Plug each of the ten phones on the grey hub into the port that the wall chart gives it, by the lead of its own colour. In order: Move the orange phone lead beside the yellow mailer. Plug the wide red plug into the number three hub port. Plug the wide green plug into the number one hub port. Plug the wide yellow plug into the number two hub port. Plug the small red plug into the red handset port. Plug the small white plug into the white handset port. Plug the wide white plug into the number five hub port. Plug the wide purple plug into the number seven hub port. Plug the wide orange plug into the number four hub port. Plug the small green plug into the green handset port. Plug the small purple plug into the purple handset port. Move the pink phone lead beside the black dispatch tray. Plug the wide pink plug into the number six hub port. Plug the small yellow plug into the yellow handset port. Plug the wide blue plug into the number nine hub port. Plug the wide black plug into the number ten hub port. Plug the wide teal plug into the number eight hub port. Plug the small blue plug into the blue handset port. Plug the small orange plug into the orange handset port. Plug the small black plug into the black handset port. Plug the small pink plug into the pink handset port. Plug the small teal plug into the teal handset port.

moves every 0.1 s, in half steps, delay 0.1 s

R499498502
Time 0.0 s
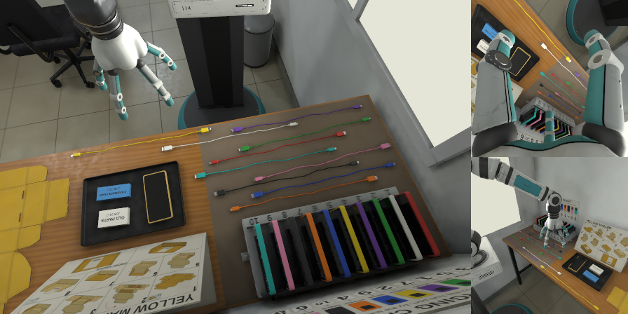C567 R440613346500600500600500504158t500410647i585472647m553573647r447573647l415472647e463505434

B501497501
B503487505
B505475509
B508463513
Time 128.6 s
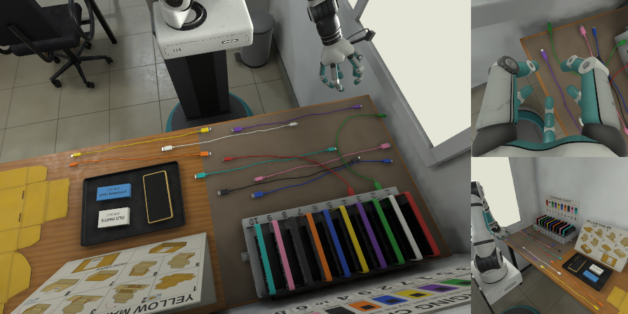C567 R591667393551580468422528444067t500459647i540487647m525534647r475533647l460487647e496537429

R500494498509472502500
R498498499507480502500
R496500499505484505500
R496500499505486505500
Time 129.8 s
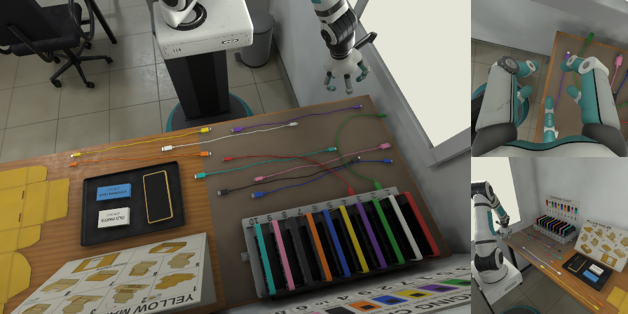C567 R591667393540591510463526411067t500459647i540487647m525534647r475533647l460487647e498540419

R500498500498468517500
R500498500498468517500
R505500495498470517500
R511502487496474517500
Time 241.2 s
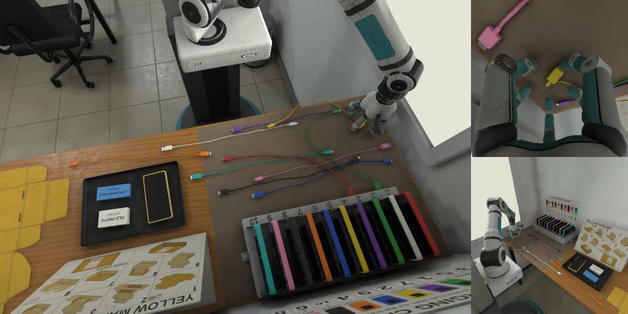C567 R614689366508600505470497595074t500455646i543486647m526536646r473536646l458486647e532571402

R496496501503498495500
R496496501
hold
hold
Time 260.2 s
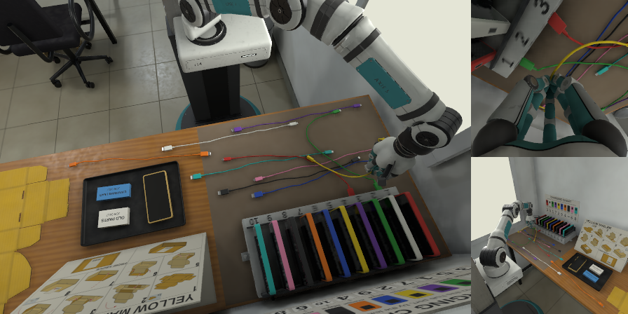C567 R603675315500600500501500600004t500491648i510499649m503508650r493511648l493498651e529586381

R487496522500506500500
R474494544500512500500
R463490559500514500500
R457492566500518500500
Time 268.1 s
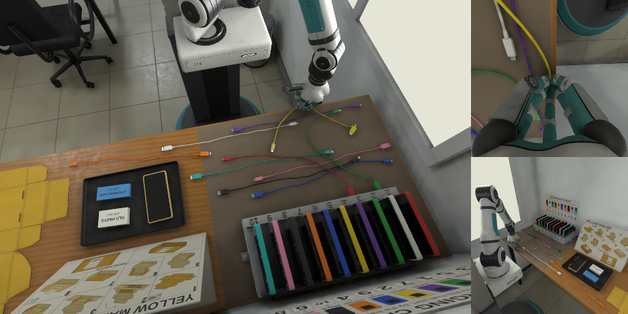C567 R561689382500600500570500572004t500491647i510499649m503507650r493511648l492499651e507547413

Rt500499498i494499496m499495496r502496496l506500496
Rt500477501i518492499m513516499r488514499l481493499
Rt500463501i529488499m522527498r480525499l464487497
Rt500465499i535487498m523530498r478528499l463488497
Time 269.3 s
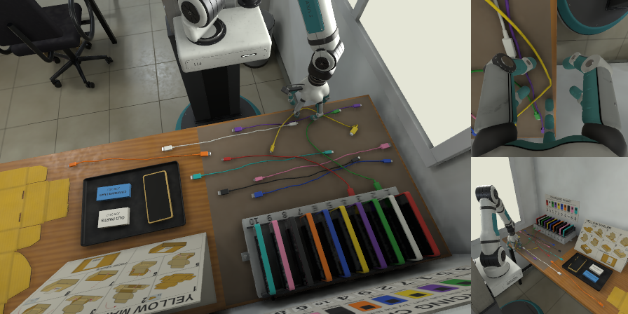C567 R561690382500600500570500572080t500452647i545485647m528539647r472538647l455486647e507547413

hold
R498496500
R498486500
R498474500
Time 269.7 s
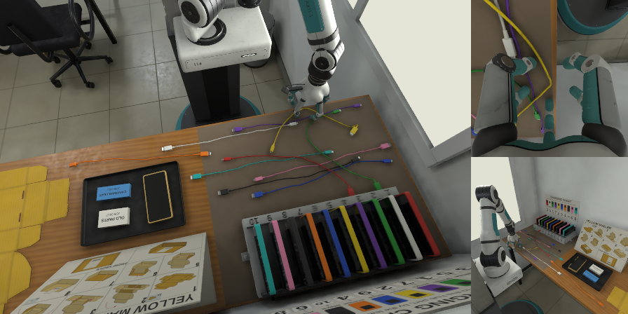C567 R561689382500600500570499572080t500452647i545485647m528539647r472538647l455486647e506546414

R503460497
R511454493
R507468494
hold
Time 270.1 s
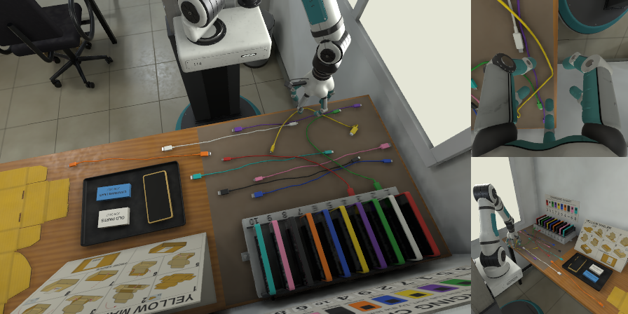C567 R563681381501600500570499572080t500452647i545485647m528539647r472538647l455486647e503544416

hold
hold
R508494498500492500500t500501500i499500500r501500500l501500500
R517490492500482500500t500503499i497501499m498498499r502498499l503501499
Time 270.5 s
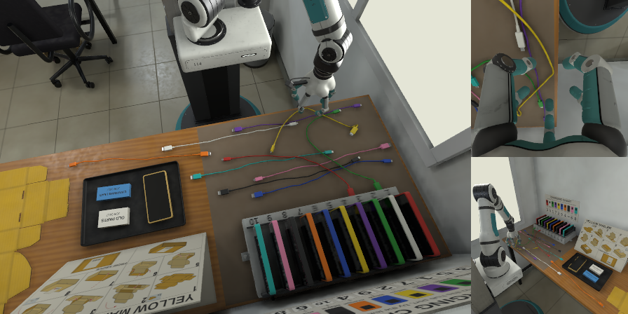C567 R564680380500600500568500573080t500453647i545485647m528539647r472538647l455486647e503544416

R527486485500474498500t500506498i492503498m495493498r505493498l508502498
R536482481501468496500t500501500i498501500m499499500r501499500l501500500
R538484480501464496500i501500501
R536490481501462496500t500497501r498503501
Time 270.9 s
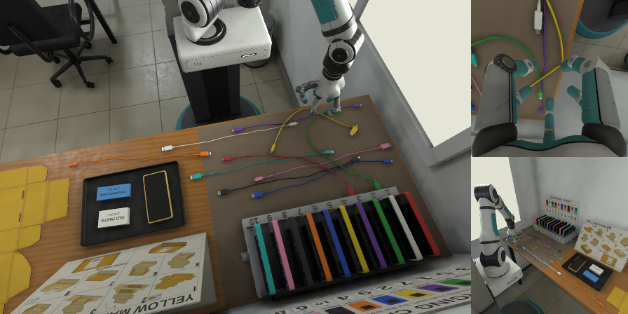C567 R570678377502600501552498585071t500456646i541487646m526535646r475535646l459487646e504545415

R536494481501464496500
R538496480499464496500
R538498480499464496500
R539498482501464496500
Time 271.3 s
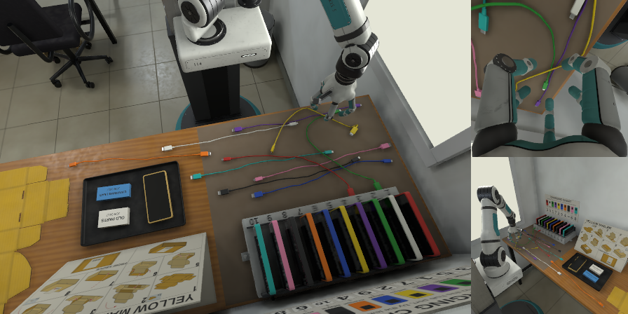C567 R579677372504600502527497596076t500454646i543486647m527537646r473537646l457486646e509548412

R538498480501464496500
R538498480501464496500
R536498481501464496500
R538498480499464496500
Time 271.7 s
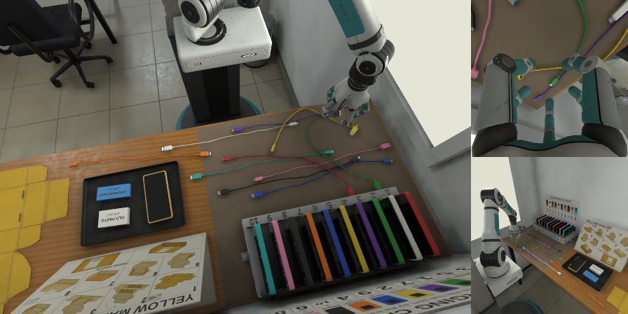C567 R589677367506600505496495600076t500454646i543486647m527537646r473537646l457486646e515553407

R538498480499464496500
R538500480501464496500
R536504481501464496500
R536508481501464494500
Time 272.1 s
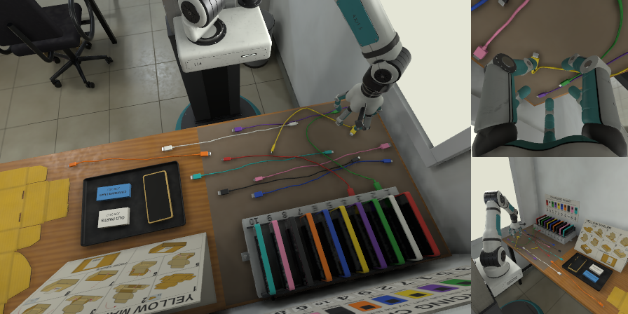C567 R597677363507600507471495596076t500454646i543486647m527537646r473537646l457486646e520557404

R533508484501468496500
R527508485499474496500
R520506491499480496500
R513504495500486498500
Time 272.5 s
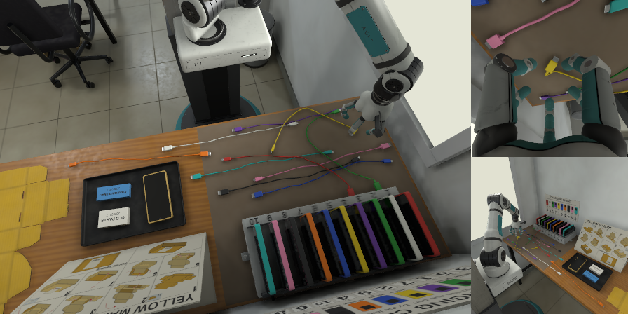C567 R604680360507599509450496587076t500454646i543486647m527537646r473537646l457486646e525564401

R505500497
hold
R498496500
hold
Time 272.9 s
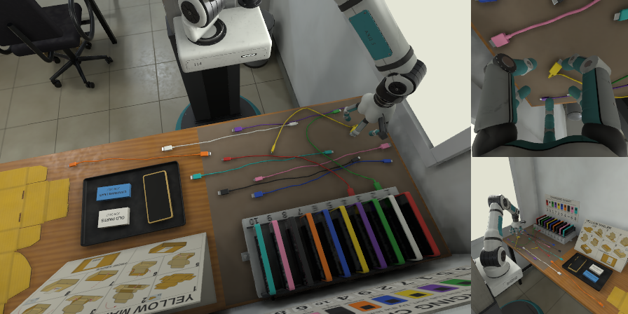C567 R606680359507599509447496584076t500454646i543486647m527537646r473537646l457486646e526566400

hold
hold
R500510510500496500500
R503522520500490498500
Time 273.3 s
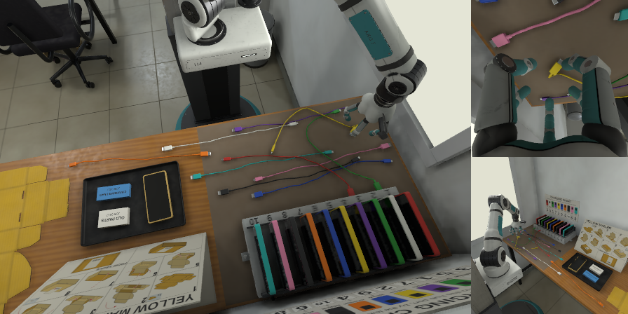C567 R606681359507599509446496584076t500454646i543486647m527537646r473537646l457486646e527566400

R503524520500490498500
R501518514500494500500
R500518508
R499520504
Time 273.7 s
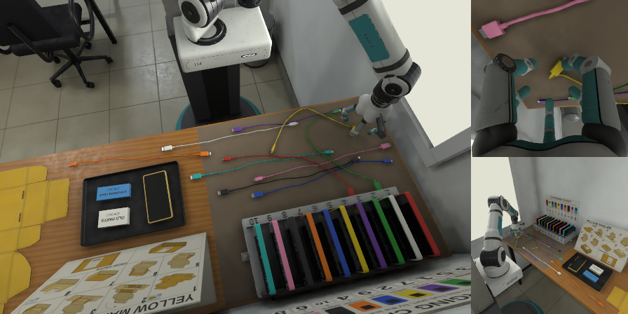C567 R607686362507599509441496581076t500454646i543486647m527537646r473537646l457486646e528567400

R499520502
R496516501
R498508500
Ri501499500
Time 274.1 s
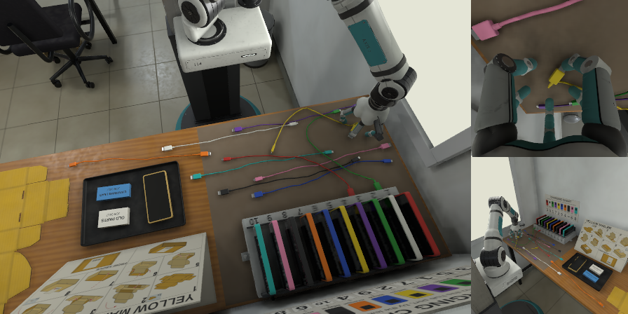C567 R607689362507599509442497581076t500454646i542487646m527537646r473537646l457486646e530569399

Ri502499500
Ri502498500
R497500503i502498501
R497488503i502498501
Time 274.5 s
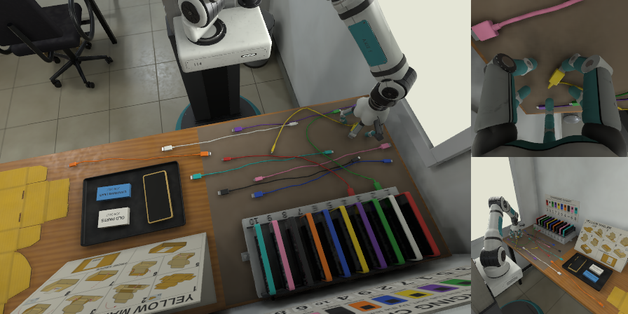C567 R607689362507599509442497581076t500454646i543486646m527537646r473537646l457486646e530569400

R499478502
R502480510
R506490515i500501500
R505496511
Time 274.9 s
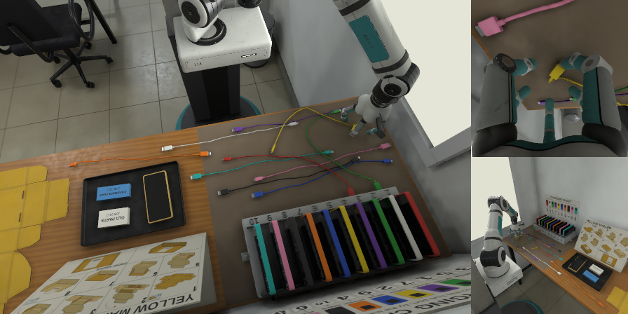C567 R608687364507599509442497581076t500454646i545485647m527537646r473537646l457486646e529568401

R501498504
R499504502
R499510502
R499512502
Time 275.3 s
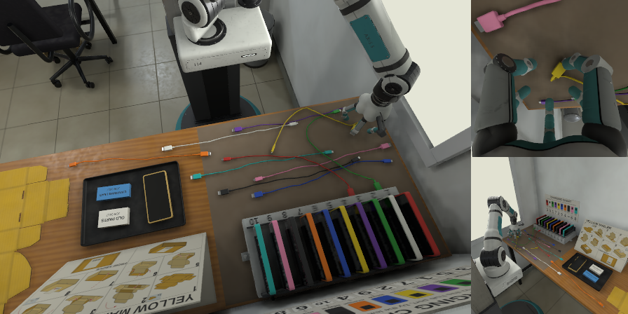C567 R608688365507599509442496581076t500454646i545486646m527537646r473537646l457486646e530569401

R498512500
R499512502
Ri500498501
R497510505i500497502
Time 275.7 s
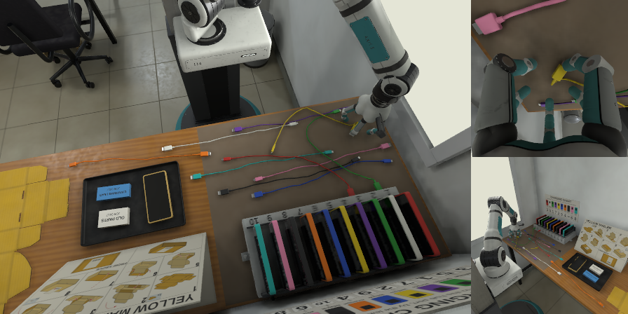C567 R608688364507599508442497581076t500454646i544488645m527537646r473537646l457486646e530569401

hold
Rt500502500i500498502m499499500r501499500l501500500
R499510504502498500500t500505500i497500502m498496500r503496500l504501500
R499510504500496500500
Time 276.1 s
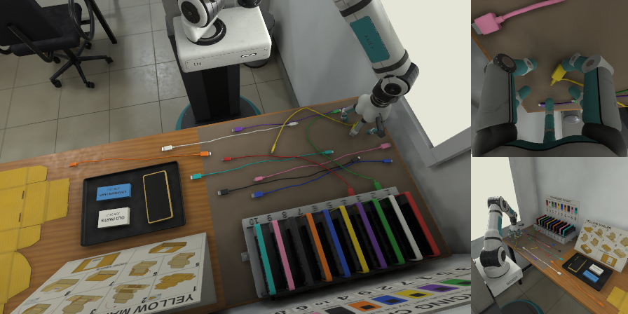C567 R608689364506600508441497581073t500456646i543487645m526536646r474536646l458486646e530569401

R498512507500496500500t500505500m498496500l504502500
R498512507500498500500t500505500i496499501m497497500r502496500l504502500
R498512507500498500500t500505500m497497500r502496500l504502500
R498512507498498500500t500505500m497497500r502497500l504501500
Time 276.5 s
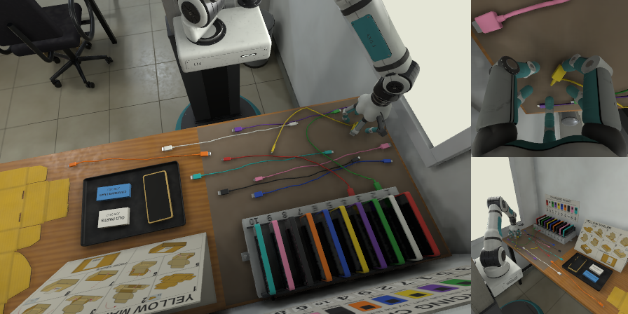C567 R608689364504600505440499580062t500462646i543488646m523532646r477532646l462488646e531569402

R498512507499496502500t500505500m498497500r503497500l504501500
R498512507500496502500t500505500m498497500r503497500l504501500
R497512505500498500500t500505500m498497500r503497500l504501500
R497512505500498500500t500505500i500498501m498497500r502497500l504501500
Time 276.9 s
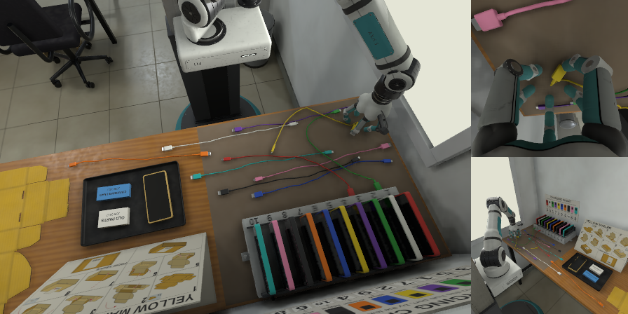C567 R608689364502600501438500579052t500468646i543488646m521529646r480528646l467489646e532570403

R498512507500496500500t500505500i501498501m498497500r502497500l504501500
R498512507498496500500t500505500m498497500r502497500l504501500
R495512505499498502500t500505500i501498501m498497500r502497500l504501500
R495512505500498502500t500505500i501498501m498497500r502497500l504501500
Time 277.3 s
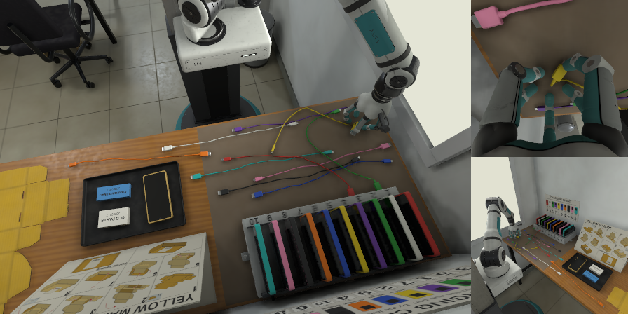C567 R608690365500600498437501578043t500474646i544487645m519526646r482525646l471490646e532570404

R497512503500496500500t500505500m498497500r502497500l504501500
R497512503498496500500t500505500m498497500r502497500l504502500
R495512503499498502500t500505500i501498501m498497500r502497500l504502500
R495510505500498502500t500505500m498497500r502497500l504502500
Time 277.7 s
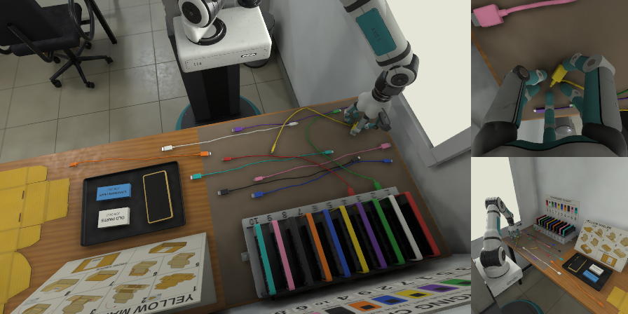C567 R608690365498600495435502576035t500479647i545487645m517523646r484522646l475492646e533570404

Rt500505500i501499501m498497500r502497500l504501500
R496510501t500505500i501499501m497497500r502497500l504501500
Rt500505500i501499501m497497500r502497500l504501500
Rt500505500m497496500r502497501l504501501
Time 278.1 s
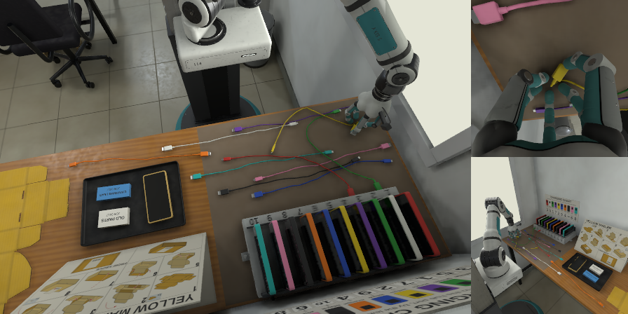C567 R608690365498600495435502576026t500485647i547485646m514520646r486519646l480493646e533570405

R494510499500500500500t500505500m498496500l503501501
Rt500505500m498496500r502497501l503501501
Rt500505500m497496500r502497500l504502500
R494510499t500505500m497496500r502497500l504502500
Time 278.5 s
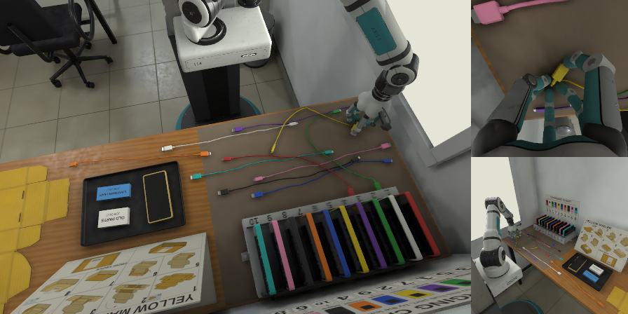C567 R608690366498600496435502576014t500492647i547485646m511515647r489515646l485495646e533570405

Rt500504500m497496500r502497501l504502501
Rt500505500m497496500l504501500
Rt500506500m497495500r502497500l505501500
Rm497495500r503496500l506501500
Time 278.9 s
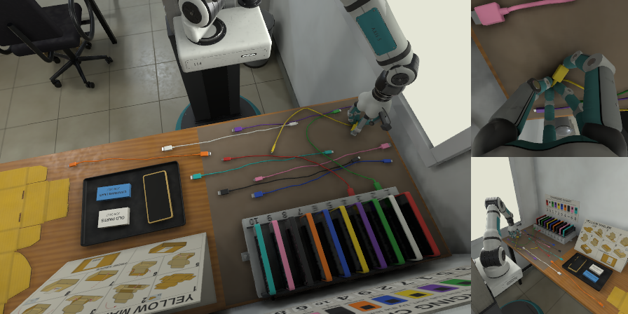C567 R608690365498600496435502576008t500496648i547485646m509512647r491513647l487497647e533570405

Rm496494499r503496500
Rm496493499r503496500l508501500
R492512502t500503499m499497498r504495499l509502501
R492510502r504494500l510502500
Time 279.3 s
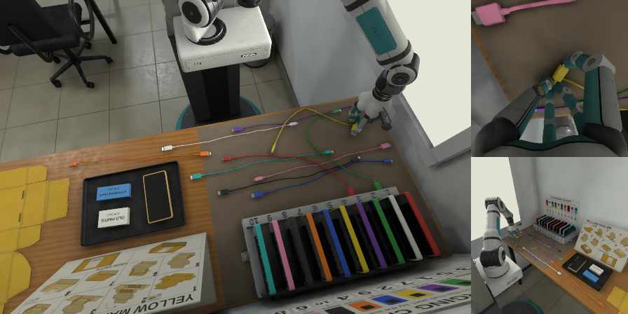C567 R608690365498600496435502576004t500496649i547485646m508511649r493510648l489498649e533570405

R492510502r504493501l510502497
Rr504492500l510502496
R495512503r505491498
hold
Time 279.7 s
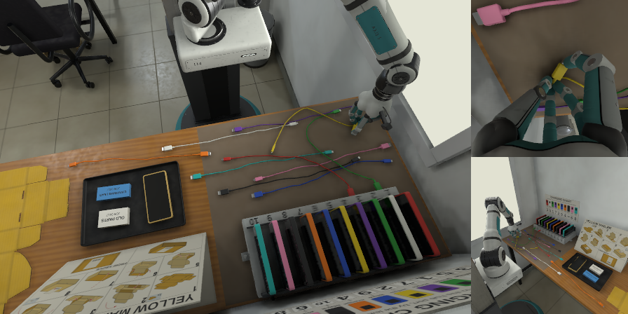C567 R608689365498600496435502576003t500494650i547485646m508510648r496509651l490498652e533569405

Rt500509496i496501500m495495497r504491495l511503495
Rt500513494i491503499m492492494r507487492l517504492
Rt500516492i487504498m490489492r509483489l521506489
hold
